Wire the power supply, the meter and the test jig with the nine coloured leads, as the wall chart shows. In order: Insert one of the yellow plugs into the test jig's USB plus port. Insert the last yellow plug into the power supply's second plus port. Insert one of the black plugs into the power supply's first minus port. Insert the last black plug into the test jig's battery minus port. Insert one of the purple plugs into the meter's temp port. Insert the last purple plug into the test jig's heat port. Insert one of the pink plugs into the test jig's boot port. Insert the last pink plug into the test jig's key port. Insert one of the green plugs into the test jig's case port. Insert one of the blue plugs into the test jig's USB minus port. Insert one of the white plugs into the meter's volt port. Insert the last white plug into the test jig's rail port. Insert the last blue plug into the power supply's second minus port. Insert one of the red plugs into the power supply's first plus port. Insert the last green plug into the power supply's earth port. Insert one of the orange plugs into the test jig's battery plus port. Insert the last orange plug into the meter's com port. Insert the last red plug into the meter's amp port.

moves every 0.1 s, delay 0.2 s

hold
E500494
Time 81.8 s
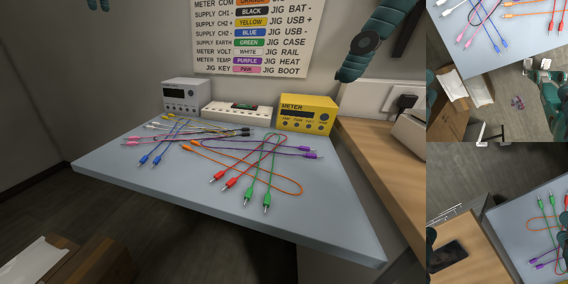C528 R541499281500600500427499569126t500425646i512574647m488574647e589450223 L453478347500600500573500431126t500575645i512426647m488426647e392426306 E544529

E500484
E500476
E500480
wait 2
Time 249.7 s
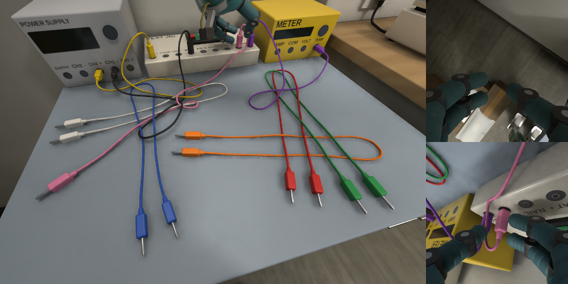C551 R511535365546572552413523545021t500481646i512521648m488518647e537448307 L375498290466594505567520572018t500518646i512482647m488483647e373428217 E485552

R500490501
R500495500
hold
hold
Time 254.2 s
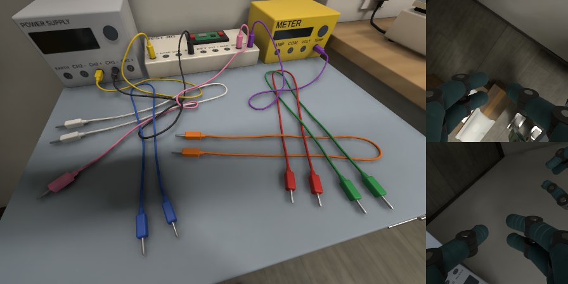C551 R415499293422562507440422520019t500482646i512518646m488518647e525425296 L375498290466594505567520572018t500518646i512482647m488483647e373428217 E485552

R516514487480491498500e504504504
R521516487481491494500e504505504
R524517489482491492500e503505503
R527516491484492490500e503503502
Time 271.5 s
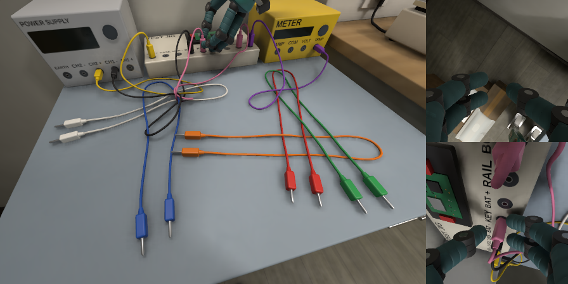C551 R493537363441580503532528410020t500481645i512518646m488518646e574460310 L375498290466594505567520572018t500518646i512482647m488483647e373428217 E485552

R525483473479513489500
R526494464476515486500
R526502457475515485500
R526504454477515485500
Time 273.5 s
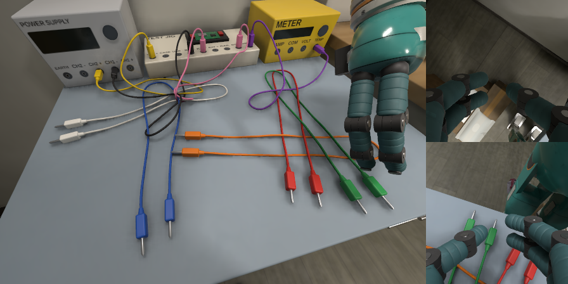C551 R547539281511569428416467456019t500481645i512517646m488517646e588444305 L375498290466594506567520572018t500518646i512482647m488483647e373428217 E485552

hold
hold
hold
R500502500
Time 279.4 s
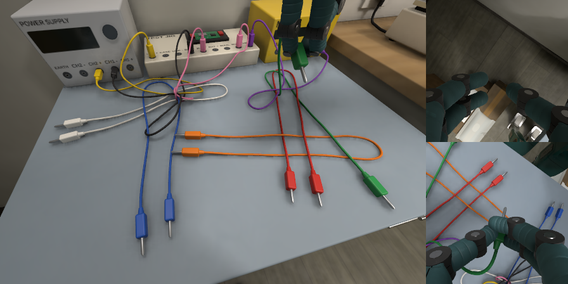C551 R520516306488594467433468433000t500493644i512500643m488513647e588427300 L375497290466594505567520572018t500518646i512482647m488483647e372428217 E485552

R457502543520494510500t500521487i500488492m500475487
R458502543521495510500t500524485i500486491m500472485
R457503543522495510500t500526483i500485491m500470484
R458505542523495509500m500470483
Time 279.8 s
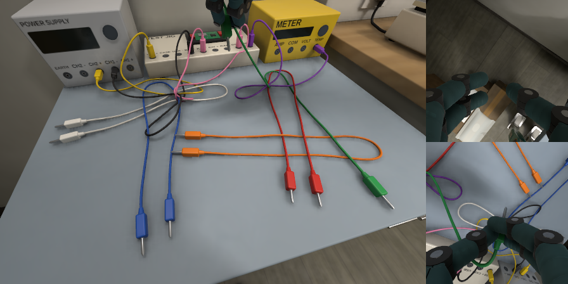C551 R501516325475597493444480420000t500493644i512498642m488513647e578428304 L375498290466594505567520572018t500518646i512482647m488483647e373428217 E485552

R460510541524495509500m500469483
R462514539525495508500e462502504
R471516529521495507500e463500501
R479517519517496505500e478510503
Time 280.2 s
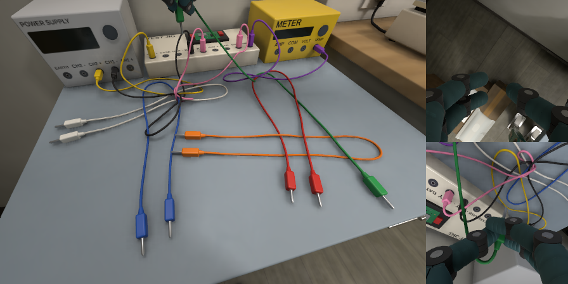C551 R482518344462590522452501412000t500494643i512497642m488513647e566430306 L375498290466594505567520572018t500518646i512482647m488483647e373428217 E485552

R485516514515497505500e497527507
R491520509511498504500e508538510
R497519506507500502500t500527482m500472486
R500513502t500525484i500487493m500473487
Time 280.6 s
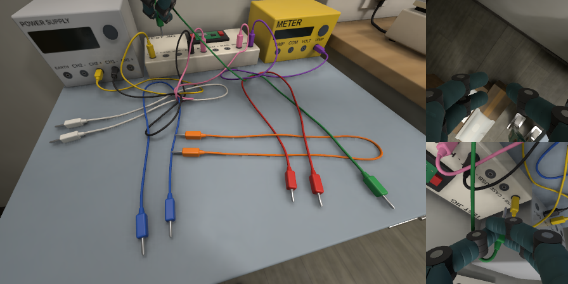C551 R472524354453578541457521412000t500494643i512497642m488513647e556435308 L375498290466594505567520572018t500518646i512482647m488483647e373428217 E485552

R500505500t500522486i500490494m500476488
Rt500517490i500493496m500480491
Rt500511495i500498499m500484494
hold
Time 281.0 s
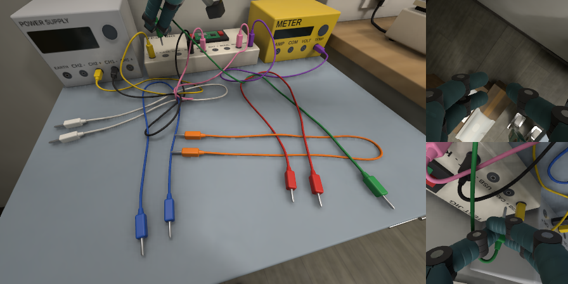C551 R471529356451574546457525414000t500494643i512497642m488514647e558443310 L375497290466594505567520572018t500518646i512482647m488483647e373428217 E485552

Rm500484494
hold
hold
hold
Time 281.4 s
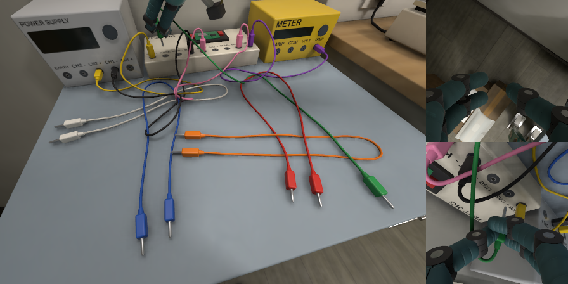C551 R471529356451574546457525414000t500493644i512499643m488514648e558444310 L375498290466594505567520572018t500518646i512482647m488483647e373428217 E485552

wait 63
R500502500500500501500
R501505499500500502500
R502506499
R501505500500500501500
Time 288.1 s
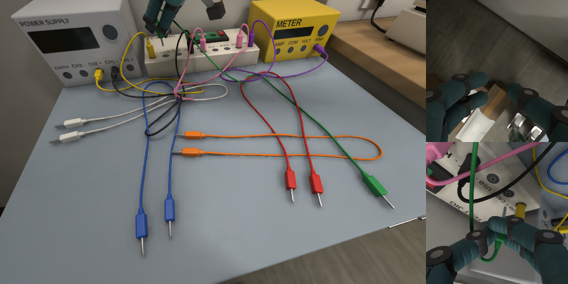C551 R471529356451574546456525414000t500493644i512499643m488514648e559444310 L375498290466594505567520572018t500518646i512482647m488483647e373428217 E485552

R500505500
R500506500
R500506500
R500505500
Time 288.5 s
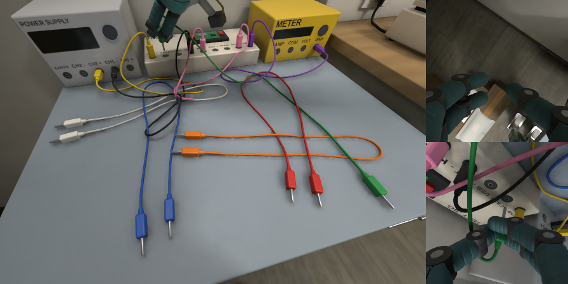C551 R471532355450573546456524414000t500493644i512499643m488514648e560447311 L375498290466594505567520572018t500518646i512482647m488483647e373428217 E485552

R500504500
R500505500
R500505499e505511501
R500505499
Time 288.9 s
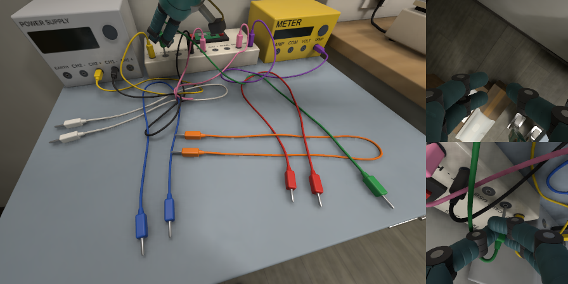C551 R471534355450573546456524414000t500493644i512499643m488514648e560449311 L375498290466594505567520572018t500518646i512482647m488483647e373428217 E485552

R500505500
R500505500
R500504500t500516492i500493497m500481492
R500500500t500519489i500490495m500478490
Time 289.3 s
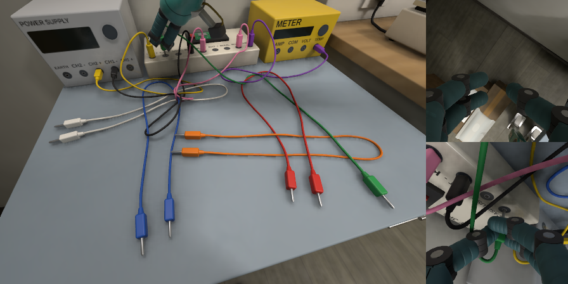C551 R471536355450573546456524414000t500493644i512499643m488514648e561453311 L375497290466594505567520572018t500518646i512482647m488483647e372428217 E485552

Rt500521487i500489494m500476489
Rt500521487i500489494
hold
hold
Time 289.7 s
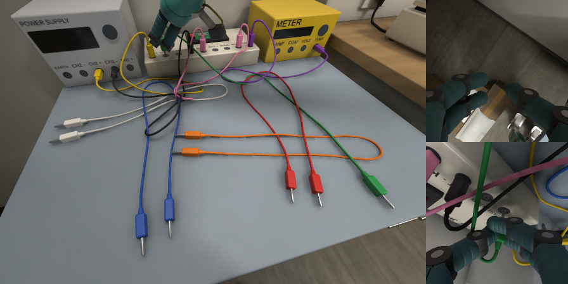C551 R471536355450573546456524414000t500494644i512498643m488514648e562453311 L375498290466594505567520572018t500518646i512482647m488483647e372428217 E485552

hold
Rt500520489i500491495m500477490
R500504500t500514492i500495497m500481492
R500508500t500512494i500497498m500484493
R501511500t500514493i500495498m500482493
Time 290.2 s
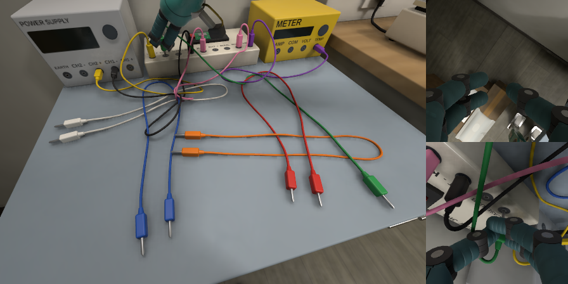C551 R471536355450573546456524414000t500494643i512497643m488514648e562453311 L375497290466594505567520572018t500518646i512482647m488483647e372428217 E485552

R500511501t500517491i500492496m500479491
R500510500500500500500t500521488i500489494m500477489
R500511500t500523485i500487492m500474487
R501511500t500526483i500485491m500472486
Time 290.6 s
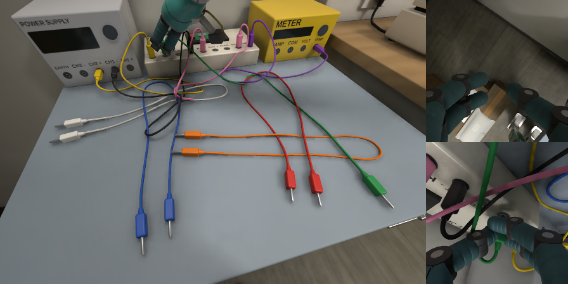C551 R471538356449573546456524414000t500494644i512498643m488514647e562455311 L375498290466594505567520572018t500518646i512482647m488483647e372428217 E485552

R501511499t500527481i500485490m500470485
R501512499t500527482
R500509499
Ri500486491
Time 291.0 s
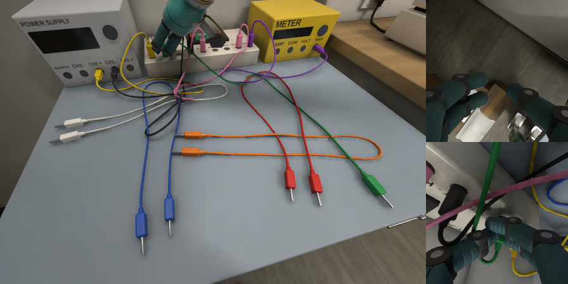C551 R471539356449572547456524414000t500495643i512496642m488514647e562457311 L375498290466594505567520572018t500518646i512482647m488483647e372428217 E485552

hold
hold
R500503499
R501498500
R500497500
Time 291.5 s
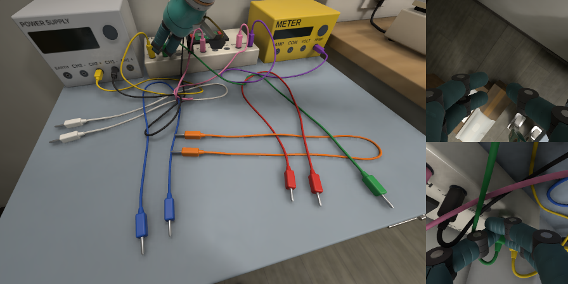C551 R471539356449572547456524414000t500495643i512496642m488514647e562458311 L375498290466594505567520572018t500518646i512482647m488483647e372428217 E485552

hold
Rt500522486i500489494m500474487
Rt500521487i500490494m500475488
R500500500t500524485i500488493m500472486
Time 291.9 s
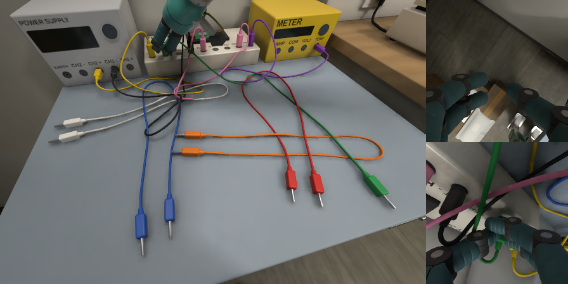C551 R471539355449573546456524414000t500495643i512496642m488514648e562456311 L375497290466594505567520572018t500518646i512482647m488483647e372428217 E485552

hold
hold
hold
hold
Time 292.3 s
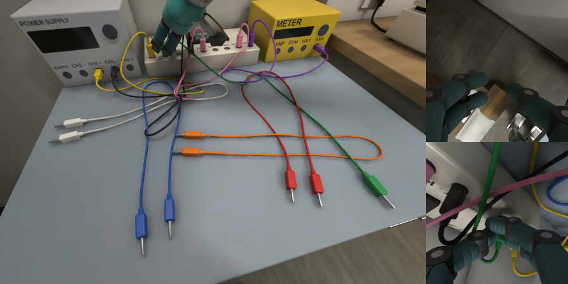C551 R471539355449573546456524414000t500495643i512496642m488514648e562457311 L375497290466594506567520572018t500518646i512482647m488483647e372428216 E485552

Rt500518489i500493495m500477489
Rt500503497i500507501m500490495
Rt500490502i500518504m500501499
Rt500487502i500519504m500503499
Rt500486502m500503499
Rt500489502
Rm500501500
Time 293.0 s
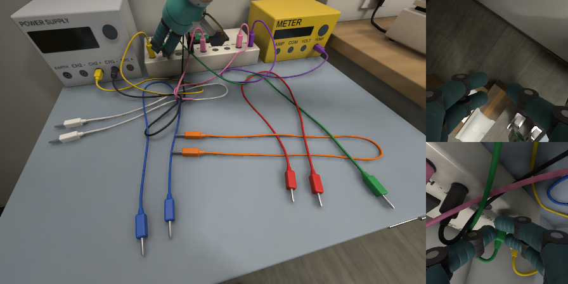C551 R471539356449573546456524414008t500488644i512509645m488516647e562457311 L375497290466594506567520572018t500518646i512482647m488483647e373428217 E485552

Rt500496501
hold
Rt500499500
Rt500500501i500502501
R501500499t500501500
R502493493t500501500
R503483485499500500500t500501500
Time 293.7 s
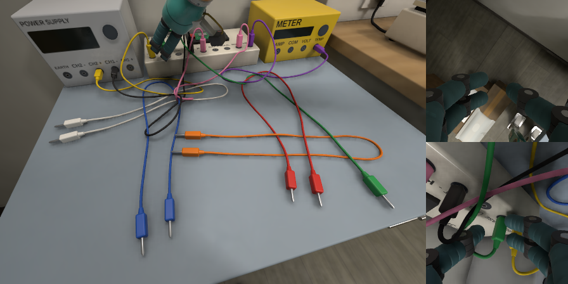C551 R471539355449573546456524414022t500478646i512516646m488518647e562457311 L375497290466594505567520572018t500518646i512482647m488483647e373428217 E485552

R499469474496500500500t500502500e507472499
R493460463492501500500i500499500e500460497
R498449468489502499500
R508439480486503498500
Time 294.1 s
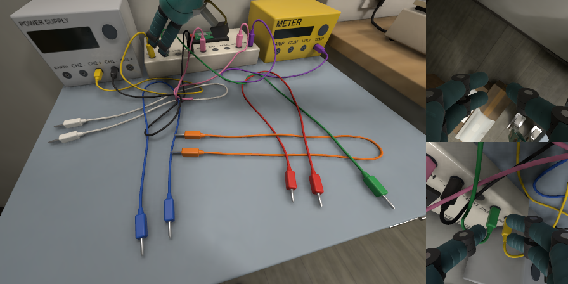C551 R472532349449574545456522413021t500480646i512518647m488518647e565451311 L375497290466594505567520572018t500518646i512482647m488483647e372428217 E485552

R513438484484503497500
R512443479482504497500
R504456465479504496500
R496472450476504494500
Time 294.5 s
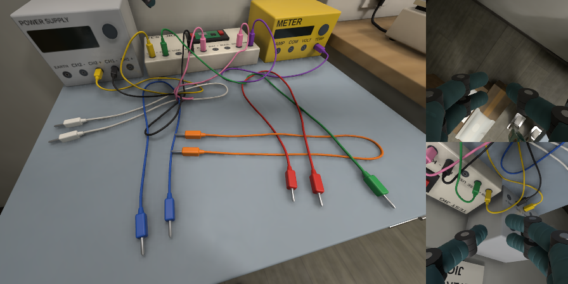C551 R474508338453582532452507412019t500481646i512517647m488517647e569429306 L375497290466594506567520572018t500518646i512482647m488483647e372428217 E485552

R493488441475505492500
R494497438476505491500
R503502441475505489500
R513504445473505486500e489503502
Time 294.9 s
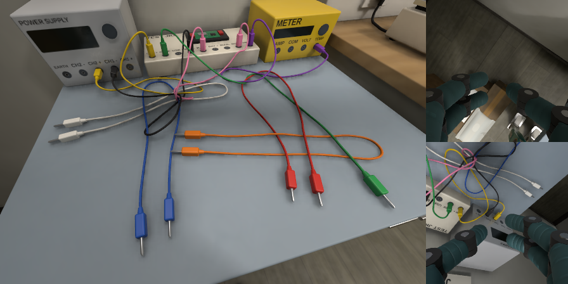C551 R475495318462592507446483417019t500481646i512517647m488517647e569422303 L375497290466594505567520572018t500518646i512482647m488483647e372428217 E485552

R520510450472505484500
R524518456472505483500
R520533462473504482500
R511546468476503482500
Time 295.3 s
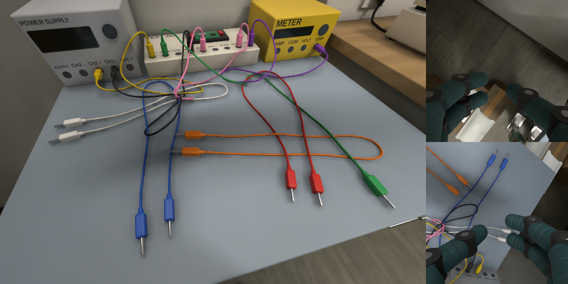C551 R480498294479594474435467432019t500481646i512517647m488517647e564423304 L375497290466594506567520572018t500518646i512482647m488483647e372428217 E485552

R502556473479502484500
R496561478481502485500
R496560484484501487500
R499555489487501489500
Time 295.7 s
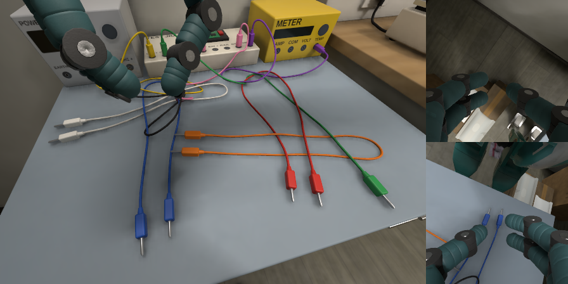C551 R486515279500582443423464448019t500481646i512517647m488517647e555439309 L375497290466594505567520572018t500518646i512482647m488483647e372428217 E485552

R501544494492501492500
R502532498496501496500
R502517501
R502508500500500500500
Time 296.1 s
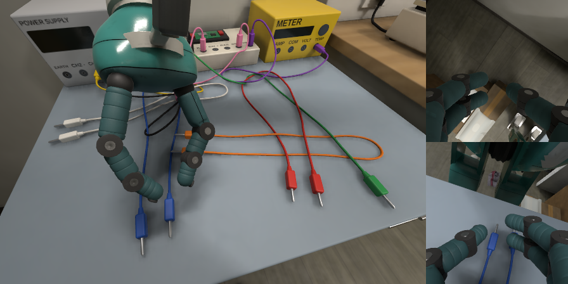C551 R485538273512568427416468456019t500481646i512517647m488517647e543461309 L375497290466594505567520572018t500518646i512482647m488483647e372428217 E485552

L500500500
hold
hold
R499501500
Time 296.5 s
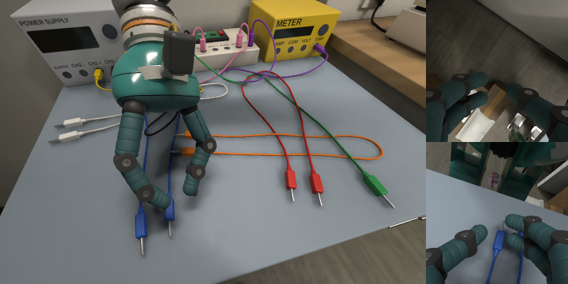C551 R486543273512567427416468457019t500481646i512517647m488517647e542465309 L375497290466594505567520572018t500518646i512482647m488483647e372428217 E485552

R497503500
R496505500
R497505500500499500500
R497505499
R497505499
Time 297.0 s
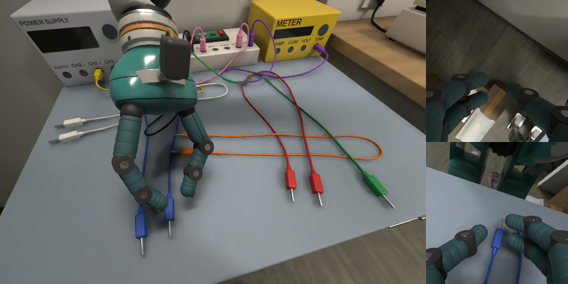C551 R485544273512567427416468457019t500481646i512517647m488517647e541466309 L375497290466594505567520572018t500518646i512482647m488483647e372428217 E485552

R497505499
R497505500500500499500
R497505500
R498505500
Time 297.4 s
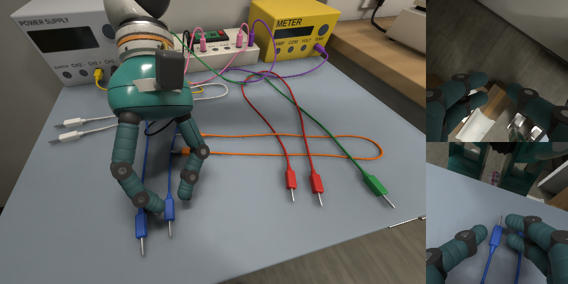C551 R484546273513567427416468456019t500481646i512517647m488517647e539468308 L375497290466594505567520572018t500518646i512482647m488483647e372428217 E485552

R500505500
R500505500
R500505500
R500505500
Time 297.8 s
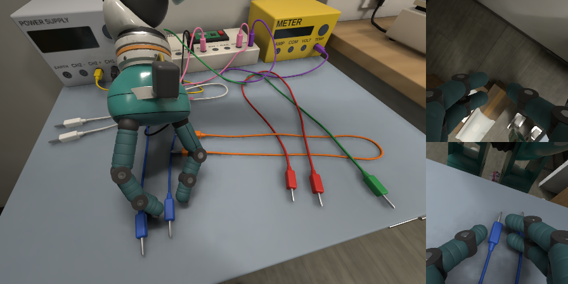C551 R483548273513567427416469456019t500481646i512517647m488517647e538469307 L375497290466594505567520572018t500518646i512482647m488483647e372428217 E485552

R500506500
R500506500
R500500500
hold
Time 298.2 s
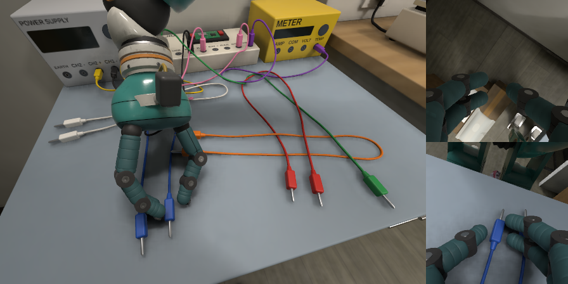C551 R483550273513567427416469456019t500481646i512517647m488517647e537471307 L375497290466594505567520572018t500518646i512482647m488483647e372428217 E485552

hold
hold
hold
hold
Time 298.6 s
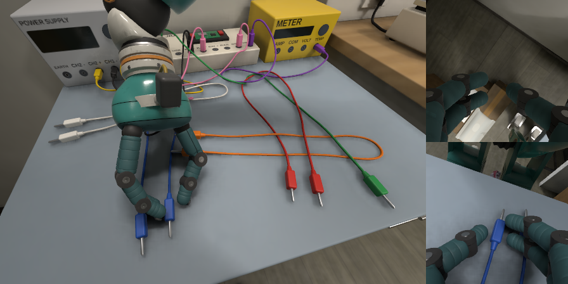C551 R483550273513567427416469456019t500482646i512517647m488517647e538471307 L375497290466594505567520572018t500518646i512482647m488483647e372428217 E485552

R500501500t500502500i500498500m500499500
R500502500t500506500i500494500m500495500
R500503500
R500503500t500506500i500494500m500495500
Rt500505500i500494500m500495500
Rt500501500i500494500m500498500
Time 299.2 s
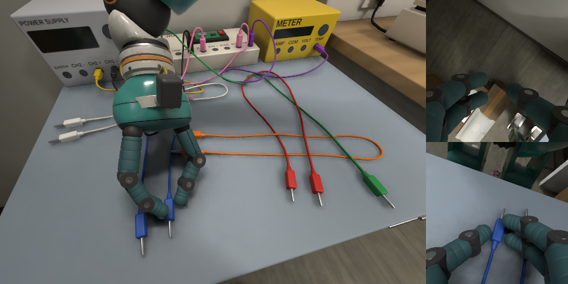C551 R483551273513567427416469456010t500487646i512513647m488514647e537471307 L375497290466594505567520572018t500518646i512482647m488483647e372428217 E485552

Rt500501499i500499499
Rt500513494i500491495m500489495
Rt500524486i500483490m500480490
R500500500t500531480i500478487m500473486
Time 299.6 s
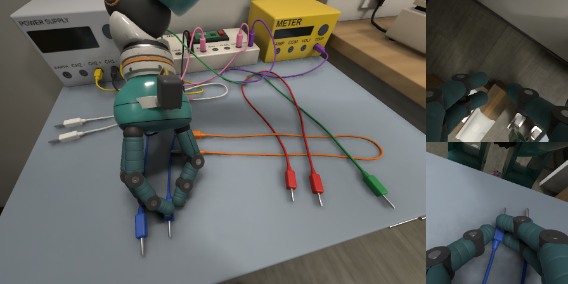C551 R483551273513567427416469456004t500489646i512507647m488513647e537471307 L375497290466594505567520572018t500518646i512482647m488483647e372428217 E485552

R499496500t500528482i500483490m500472485
R499493500t500524485i500487493m500473486
R500490500t500518490i500492496m500476489
R500488499t500512494i500496499m500481492
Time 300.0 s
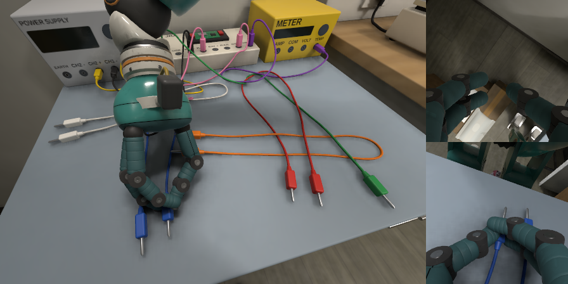C551 R483551273513567427416469456000t500495643i512498642m488514647e537471307 L375497290466594505567520572018t500518646i512482647m488483647e372428217 E485552

R500486500t500509496i500499499m500484493
R500485500i500498499
R500488500
R500492500
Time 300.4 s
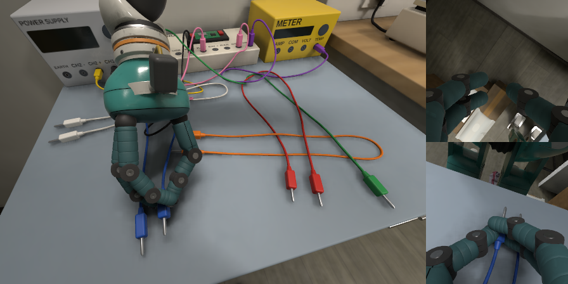C551 R483546273513567427416469456000t500493644i512499643m488514647e538467308 L375497290466594505567520572018t500518646i512482647m488483647e372428217 E485552

hold
hold
R500500500
hold
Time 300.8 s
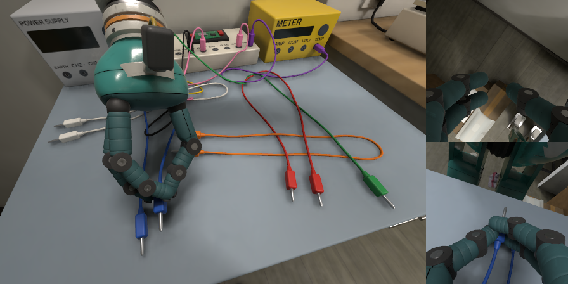C551 R483542273513567427416469456000t500493644i512500643m488514647e539465308 L375497290466594505567520572018t500518646i512482647m488483647e372428217 E485552

Ri500513504m500483493
Ri500514502
Ri500515503
Ri500515502
Ri500517502
Ri500517501
